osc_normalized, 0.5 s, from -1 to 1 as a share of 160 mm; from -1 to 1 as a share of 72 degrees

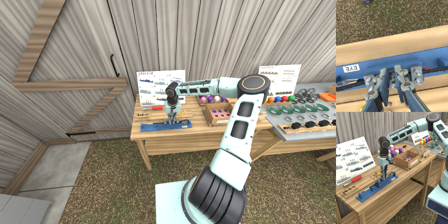R 509 39 81, 1 0 -100, -6 100 0, 13. Base. Camera -1 126 725, 68 -8 -73, -12 -99 0

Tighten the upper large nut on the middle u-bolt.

[0.019, 0.045, -0.002, 0.008, 0.001, -0.776, 0.87, 0.000, 0.000, 0.000]
